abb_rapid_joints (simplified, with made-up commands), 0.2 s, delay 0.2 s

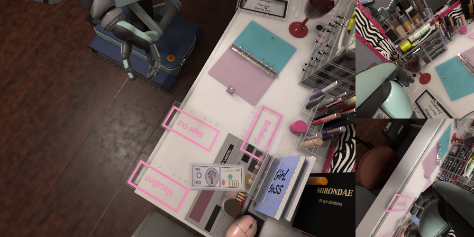R joints 25 116 -50 136 11 -37 10, 430 -520 125, 53 -76 -38, 67 65 -36, 30, tips 15 24 124, 21 69 126, 4 69 125, -12 69 122. L joints 92 13 -74 96 56 -99 75, 566 -34 203, 0 0 -100, -100 0 0, 96, tips 15 12 123, 21 -106 124, 4 -106 125, -13 -107 122. Torso joints 252. Camera 647 -707 665, -12 23 -96, 87 50 1
T_ROB_R: MoveAbsJ [24.9,116.1,-49.6,136.4,11.3,-37.2,10.1], v10, fine, tool0;
T_ROB_R: g_MoveTo 29.6;
T_ROB_R: Set_thumb [15.1,24.1,124.4];
T_ROB_R: Set_index [20.9,68.5,125.6];
T_ROB_R: Set_middle [4.1,68.9,125.4];
T_ROB_R: Set_ring [-12.4,69.1,121.7];
T_ROB_L: MoveAbsJ [92.2,13.1,-74.0,95.6,55.9,-98.8,74.9], v10, fine, tool0;
T_ROB_L: g_MoveTo 96.0;
T_ROB_L: Set_thumb [15.1,12.0,123.1];
T_ROB_L: Set_index [21.1,-105.7,124.2];
T_ROB_L: Set_middle [4.0,-106.2,125.3];
T_ROB_L: Set_ring [-12.5,-106.9,121.6];
Set_torso [252.0];

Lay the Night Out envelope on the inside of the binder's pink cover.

T_ROB_R: MoveAbsJ [24.0,111.6,-58.7,132.3,-15.1,-35.9,3.7], v200, fine, tool0;
T_ROB_R: g_MoveTo 27.4;
T_ROB_R: Set_thumb [15.1,25.1,124.4];
T_ROB_R: Set_index [20.9,67.5,125.6];
T_ROB_R: Set_middle [4.1,67.9,125.4];
T_ROB_R: Set_ring [-12.5,68.5,121.7];
